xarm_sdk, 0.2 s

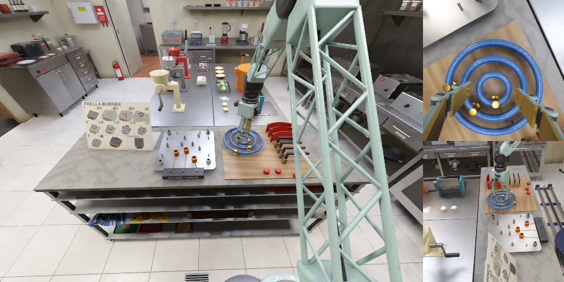R 845 -21 78, 0 0 -100, 82 -58 0, 108. Camera 64 208 726, 74 -2 -67, -3 -100 0
arm.set_servo_cartesian([845.2, -20.9, 77.8, -179.8, 0.0, 54.8])
arm.set_gripper_position(520)

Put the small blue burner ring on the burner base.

arm.set_servo_cartesian([845.2, -20.9, 61.8, -180.4, 0.2, 54.9])
